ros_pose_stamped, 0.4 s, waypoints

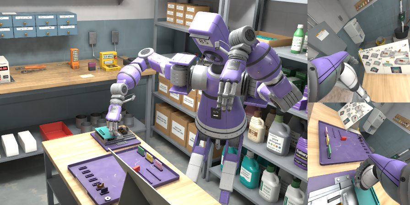R 246 -461 74, -1 -1 -100, 98 18 -1, 13, tips 14 32 124, 24 60 125, 6 61 125, -10 43 56. L 568 124 454, 0 0 -100, -100 0 0, 96, tips 15 12 123, 21 -106 124, 4 -106 125, -13 -107 122. Base. Camera 1639 302 834, -87 -35 -35, -39 92 4
right_pose: {position: {x: 0.2461, y: -0.4608, z: 0.0743}, orientation: {x: -0.640, y: -0.768, z: 0.006, w: 0.001}}
right_gripper: {position: 0.0132}
right_thumb: {thumb_x: 0.0141, thumb_y: 0.0323, thumb_z: 0.1243}
right_index: {index_x: 0.0236, index_y: 0.0598, index_z: 0.1252}
right_middle: {middle_x: 0.0055, middle_y: 0.0614, middle_z: 0.1246}
right_ring: {ring_x: -0.0101, ring_y: 0.0431, ring_z: 0.0556}
left_pose: {position: {x: 0.5682, y: 0.1241, z: 0.4541}, orientation: {x: 0.707, y: -0.708, z: 0.002, w: 0.002}}
left_gripper: {position: 0.0960}
left_thumb: {thumb_x: 0.0151, thumb_y: 0.0120, thumb_z: 0.1231}
left_index: {index_x: 0.0211, index_y: -0.1057, index_z: 0.1242}
left_middle: {middle_x: 0.0040, middle_y: -0.1062, middle_z: 0.1253}
left_ring: {ring_x: -0.0125, ring_y: -0.1069, ring_z: 0.1215}
base: {forward: 0.0000, left: 0.0000, turn_left: 0.000}

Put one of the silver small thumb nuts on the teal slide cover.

right_pose: {position: {x: 0.2454, y: -0.4595, z: 0.0724}, orientation: {x: -0.822, y: -0.570, z: 0.002, w: 0.000}}
right_gripper: {position: 0.0002}
right_thumb: {thumb_x: 0.0171, thumb_y: 0.0481, thumb_z: 0.1191}
right_index: {index_x: 0.0220, index_y: 0.0514, index_z: 0.1224}
right_middle: {middle_x: 0.0055, middle_y: 0.0556, middle_z: 0.1225}
right_ring: {ring_x: -0.0101, ring_y: 0.0429, ring_z: 0.0557}
left_pose: {position: {x: 0.5688, y: 0.1230, z: 0.4545}, orientation: {x: 0.707, y: -0.708, z: 0.001, w: 0.002}}
base: {forward: 0.0001, left: 0.0001, turn_left: 0.000}
